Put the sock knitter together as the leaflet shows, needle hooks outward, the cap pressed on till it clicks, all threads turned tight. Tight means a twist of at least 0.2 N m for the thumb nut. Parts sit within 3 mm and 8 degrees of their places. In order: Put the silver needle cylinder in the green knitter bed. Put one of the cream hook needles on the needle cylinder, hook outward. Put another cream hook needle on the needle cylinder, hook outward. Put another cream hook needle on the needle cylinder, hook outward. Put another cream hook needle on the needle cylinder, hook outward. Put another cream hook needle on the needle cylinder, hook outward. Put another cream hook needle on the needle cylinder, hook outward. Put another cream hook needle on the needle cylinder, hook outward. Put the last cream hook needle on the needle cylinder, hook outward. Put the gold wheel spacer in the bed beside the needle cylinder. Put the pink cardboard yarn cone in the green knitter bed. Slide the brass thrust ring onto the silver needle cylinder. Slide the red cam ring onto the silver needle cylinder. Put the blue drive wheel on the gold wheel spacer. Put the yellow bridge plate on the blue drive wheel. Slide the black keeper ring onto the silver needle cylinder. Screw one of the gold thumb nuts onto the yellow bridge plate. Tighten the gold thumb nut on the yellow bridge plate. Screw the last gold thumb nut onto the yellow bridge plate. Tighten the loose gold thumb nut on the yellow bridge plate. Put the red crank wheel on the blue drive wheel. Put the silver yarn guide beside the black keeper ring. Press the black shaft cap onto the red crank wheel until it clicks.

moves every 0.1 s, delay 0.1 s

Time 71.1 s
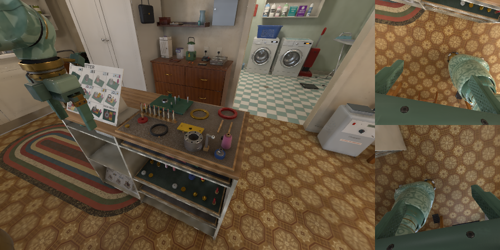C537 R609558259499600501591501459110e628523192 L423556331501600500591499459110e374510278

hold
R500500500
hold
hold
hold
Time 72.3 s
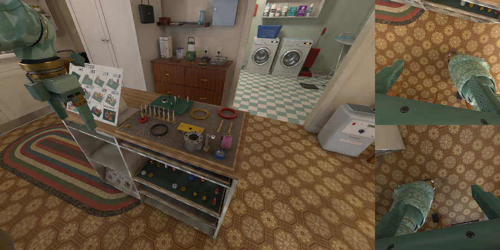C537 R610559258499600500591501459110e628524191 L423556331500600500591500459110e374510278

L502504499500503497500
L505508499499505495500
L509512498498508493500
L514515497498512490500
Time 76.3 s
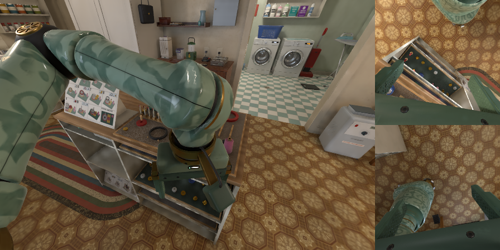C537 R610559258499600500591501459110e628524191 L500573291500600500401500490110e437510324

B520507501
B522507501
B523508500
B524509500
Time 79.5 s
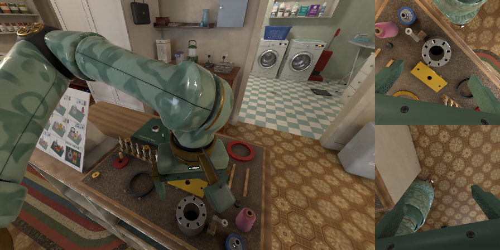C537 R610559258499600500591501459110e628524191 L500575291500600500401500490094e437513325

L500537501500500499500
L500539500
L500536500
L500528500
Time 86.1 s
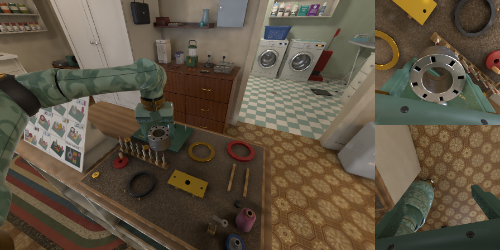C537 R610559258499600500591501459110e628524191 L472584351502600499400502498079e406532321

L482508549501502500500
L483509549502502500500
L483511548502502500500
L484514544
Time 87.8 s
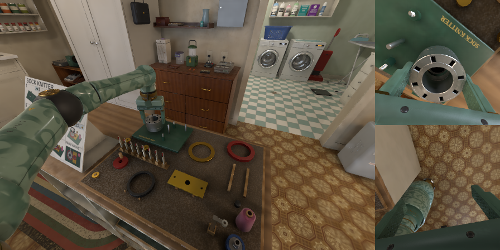C537 R610559258499600500591501459110e628524191 L460598389501600501400501504079e420541327

L500499499
hold
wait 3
L500502500
L500506500
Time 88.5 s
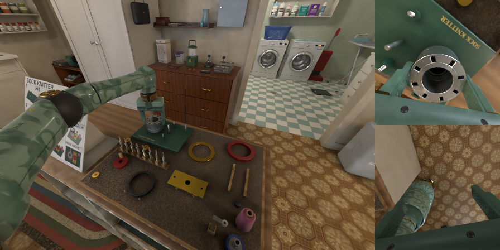C537 R610559258499600500591501459110e628524191 L460599389502600501400501504079e420542327

L500505500
L500500499501500500500
hold
hold
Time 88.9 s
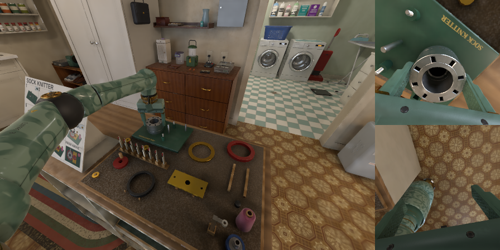C537 R610559258499600500591501459110e628524191 L460601389501600501400501504079e420543327

L499499500500500500515
hold
hold
hold
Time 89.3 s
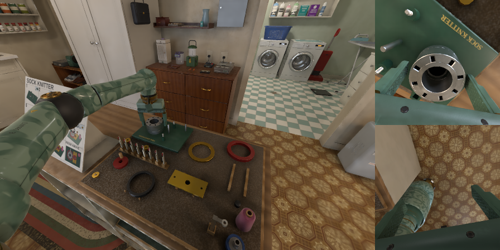C537 R610559258499600500591501459110e628524191 L460601389501600501400501504094e420543327

L500497499e500495501
L500484499
L500472498
L502476491500502500500
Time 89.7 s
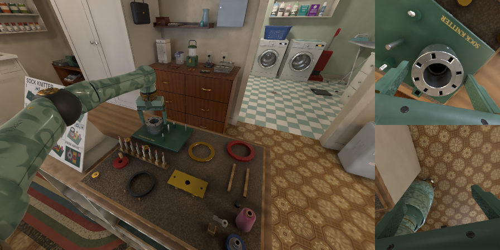C537 R610559258499600500591501459110e628524191 L460597389501600501400501504094e420541327

L504485481500504500500
L506491468499507500500
L509495456499509500460
L511496450499510500460
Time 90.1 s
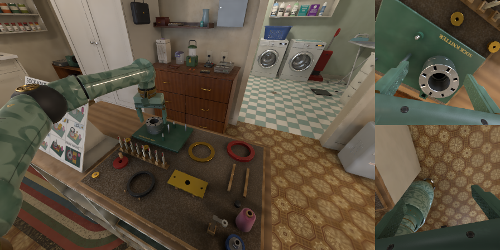C537 R610559258499600500591501459110e628524191 L463590375501600501401501514094e410537323

L511496447499511500460
L511496446499511501460
L511496447499511500461e487493492
L511496449499511500500
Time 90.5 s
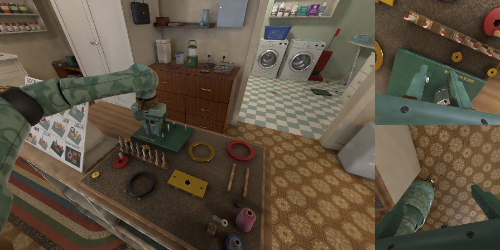C537 R610559258499600500591501459110e628524191 L468589352501600502405501530015e402535319

L510496453498510500500
L507498464498507500500
L505499476499505500500
L503499488
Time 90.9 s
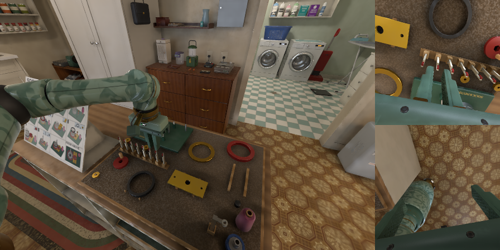C537 R610559258499600500591501459110e628524191 L471588337501600501409501540015e400534318

hold
hold
hold
B502498500
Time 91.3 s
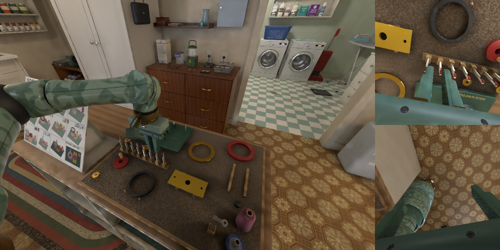C537 R610559258499600500591501459110e628524191 L471587335501600500409501542015e400534318

B506493500
B509488500
B508488500
L500499499 B505493500
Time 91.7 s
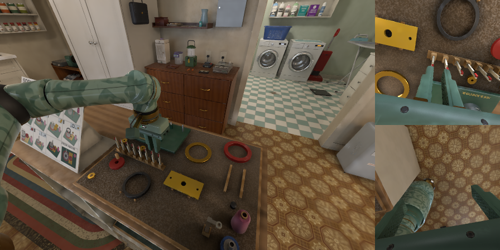C537 R610559258499600500591501459110e627524191 L471588335501600500409501542015e399534318

hold
hold
hold
hold
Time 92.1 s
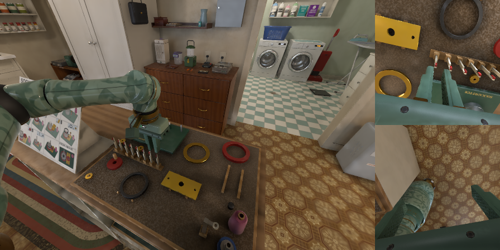C537 R610559258499600500591501459110e628524191 L471587335501600500409501542015e400534318

hold
hold
L500504499
L500508499
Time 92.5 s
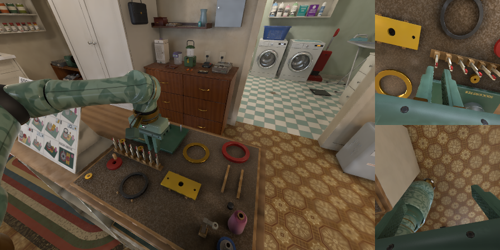C537 R610559258499600500591501459110e628524191 L471588335501600500409501542015e400534318

L500509499
L500508500
L500505500
hold
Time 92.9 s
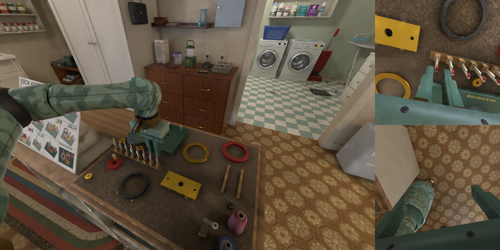C537 R610559258499600500591501459110e628524191 L471592335501600500409501542015e400536318

hold
hold
L500506499
L501513498
L501516499
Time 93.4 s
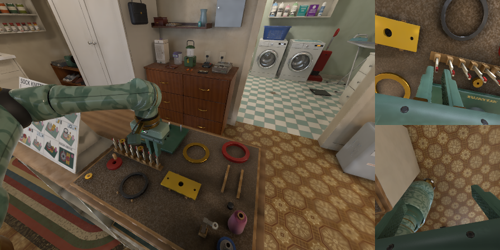C537 R610559258499600500591501459110e628524191 L471593335501600500409501542015e400537318

L500515500
L500509500500500500500
L500502499
hold
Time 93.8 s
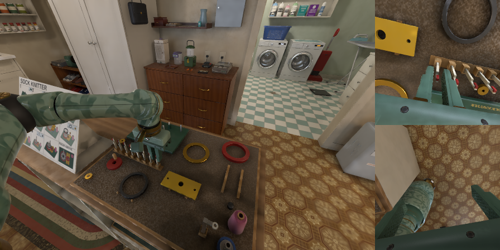C537 R610559258499600500591501459110e628524191 L472599335501600500409501542015e400540318

L499499499500500500485
hold
L500500500
hold
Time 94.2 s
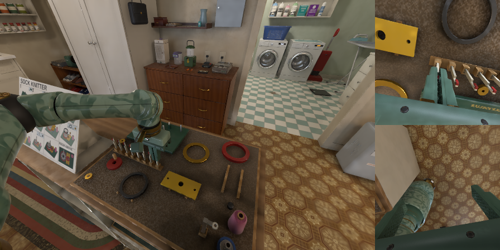C537 R610559258499600500591501459110e628524191 L472599334501600500409501542003e400540318

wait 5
L500501499
hold
hold
L500485499
L500471500500499500500
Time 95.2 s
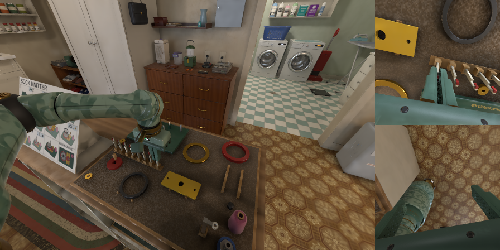C537 R610559258499600500591501459110e628524191 L472598334501600500409501542003e400539318

L499474504500493500500
L497485510499485500500
L496492516499476500500
L495494521500468500500
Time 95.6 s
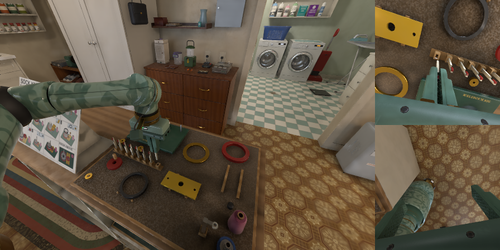C537 R610559258499600500591501459110e628524191 L471589337501600500405501531003e400535318

L494494524500464500500
L494494525501462500500
L494495525501462501500
L494495524500462500500e505491502
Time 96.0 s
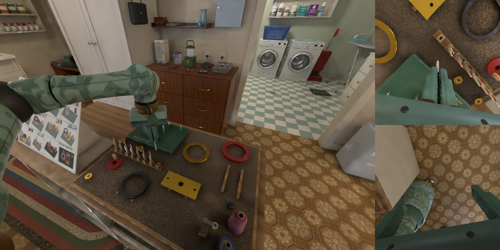C537 R610559258499600500591501459110e628524191 L469587347501600500403501477003e401533319

L494494524500462500500e506489502
L494494525500462500500
L493495525500462500500
L494495524501462500500
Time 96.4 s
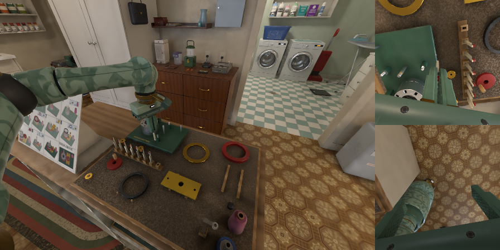C537 R610559258499600500591501459110e628524191 L466585359501600499432500427003e404529320

L494494524501463501500
L494494524500463501500
L494495525500462500500
L494495525501462500500
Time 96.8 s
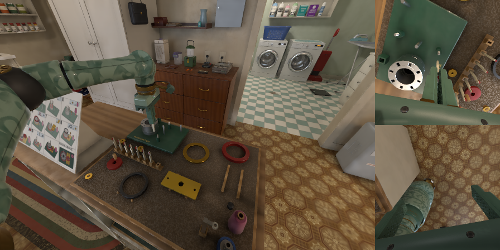C537 R610559258499600500591501459110e628524191 L463583370500600499485499401003e409526322

L494496525501462500500
L494498525500462500500e517494505
L494499524500462500500e519495506
L494499524501462501500e520498506
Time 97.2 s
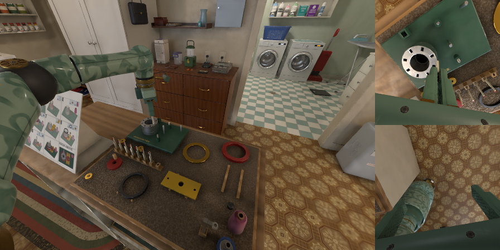C537 R610559258499600500591501459110e628524191 L461581383501600499549499413003e418523325

L494500523501464501500e522499506
L495501521501468500500
L496502516501476500500
L497503510500485500500e511510504
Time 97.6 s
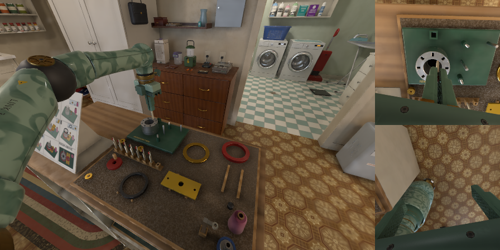C537 R610559258499600500591501459110e628524191 L458581392501600500584499445003e426524327

L498502504500493500500
hold
hold
L500499499500500500500
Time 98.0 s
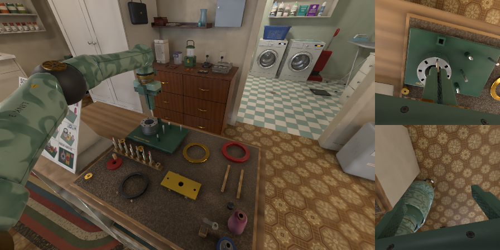C537 R610559258499600500591501459110e628524191 L458582395500600500591500458003e429526328

hold
L500501500
L499502501501500501500
L499504500
L500505500
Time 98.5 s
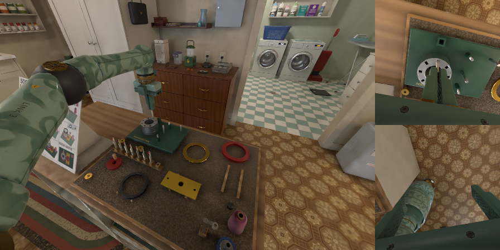C537 R610559258499600500591501459110e628524191 L458583395500600501591501458003e429526328

L500504500
hold
hold
hold
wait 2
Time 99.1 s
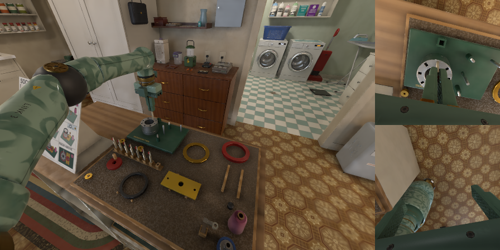C537 R610559258499600500591501459110e628524191 L458585395500600501591501458003e429527328

L499499499
hold
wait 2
L500506500
L500514500
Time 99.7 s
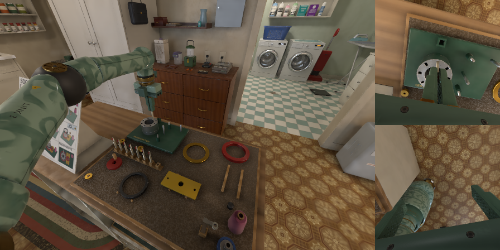C537 R610559258499600500591501459110e628524191 L458584395500600501591500458003e428527328

L500517500
L499515499
L500508499
L500502499
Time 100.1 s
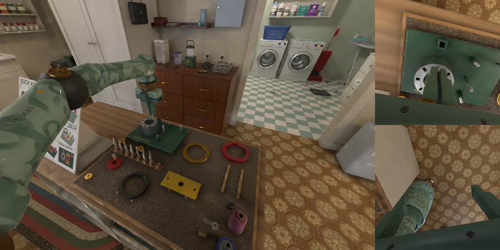C537 R610559258499600500591501459110e628524191 L458591395500600501591501458003e428530328

hold
hold
L500500500500500499510
hold
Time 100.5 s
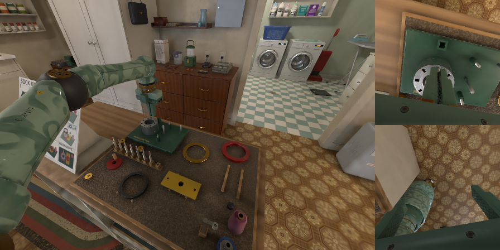C537 R610559258499600500591501459110e628524191 L458592395500600501591500458003e428531328

hold
hold
L499491499
L499477499
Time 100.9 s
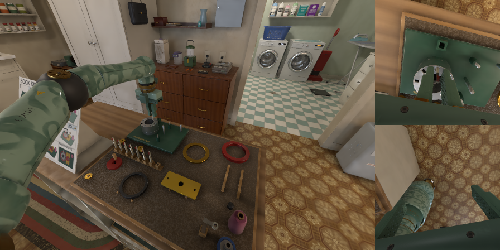C537 R610559258499600500591501459110e628524191 L458590395500600501591500458013e427530328

L500474495
L502483489
L502493480
L503500469e471489490
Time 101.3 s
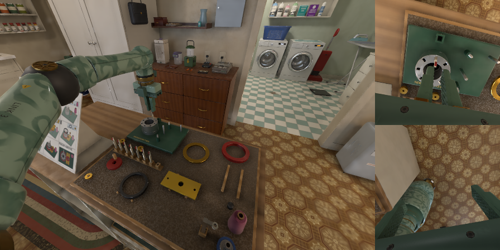C537 R610559258499600500591501459110e628524191 L458583390500600501591500458013e422525326

L505504459499500500500
L506506452
L506507451
L506508451
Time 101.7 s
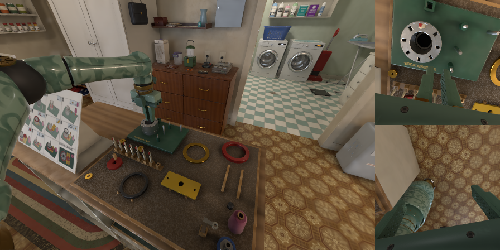C537 R610559258499600500591501459110e628524191 L461586371500600501591500458013e408523320

L506508451
L506507451
L506507453
L506508457
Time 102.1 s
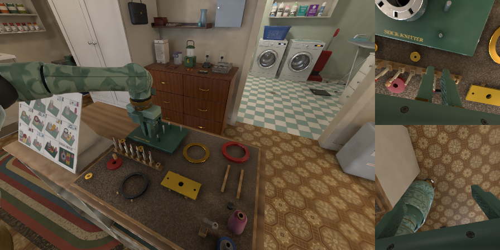C537 R610559258499600500591501459110e628524191 L463588352500600501591500458013e401523317

L505508465e494500495
L503506476e496499497
L501504486e497500498
L500502494
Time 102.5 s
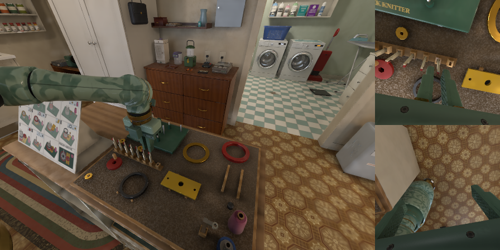C537 R610559258499600500591501459110e628524191 L465591338501600501591500458013e397523314

hold
hold
L500507500
L500514500
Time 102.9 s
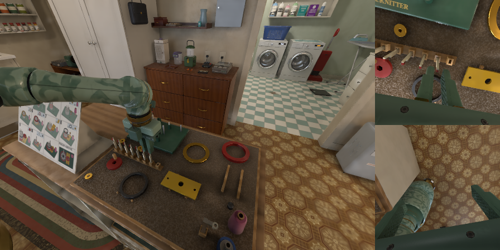C537 R610559258499600500591501459110e628524191 L465592338501600500591499458013e397523314

L500516500
L500514500
L500508500
hold
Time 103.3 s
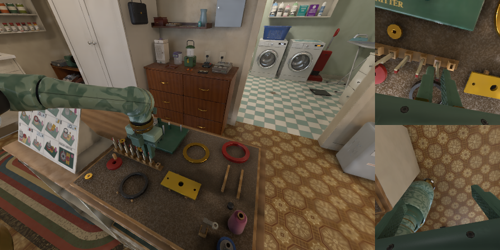C537 R610559258499600500591501459110e628524191 L465599338501600500591499458013e398526315

hold
L500499499500500500486
hold
hold
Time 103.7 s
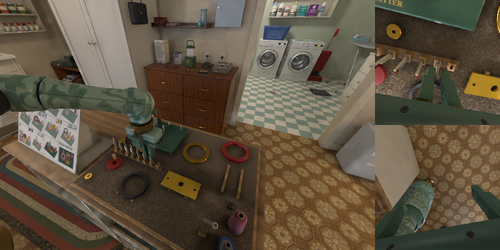C537 R610559258499600500591501459110e628524191 L465599338501600500591499458003e398526315

hold
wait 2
L499484500
L499470501500501500500
L498473505500507500500
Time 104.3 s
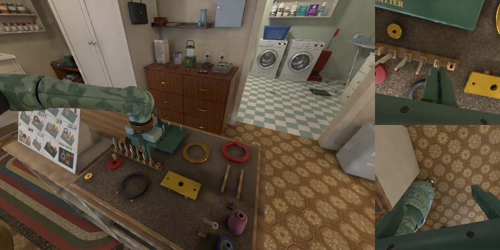C537 R610559258499600500591501459110e628524191 L465596338501600500591499458003e397525314

L497484513500516500500
L495490522500526500500
L493492529500534500500
L492492531500538500500
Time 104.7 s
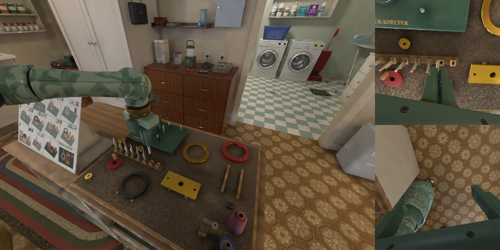C537 R610559258499600500591501459110e628524191 L463588344501600500578499437003e397524314

L492492532501539500500
L491493533502540500500e508503506
L491493534501540501500e511501507
L492492534501540501500
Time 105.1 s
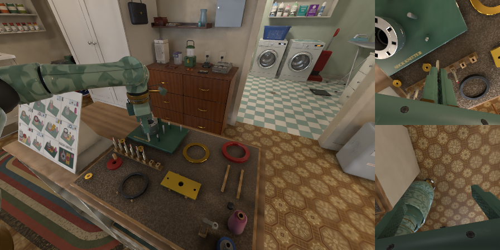C537 R610559258499600500591501459110e628524191 L459584360501600499521499402003e401526318

L492492533501540500500
L491494533501540500500
L491495534501540500500
L492497533502540500500
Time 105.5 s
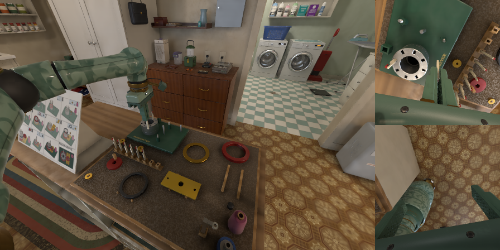C537 R610559258499600500591501459110e628524191 L456581373501600499468499405003e406528321

L492499533502539500500
L492501532501538501500
L493501529501534501500
L495502521502526500500
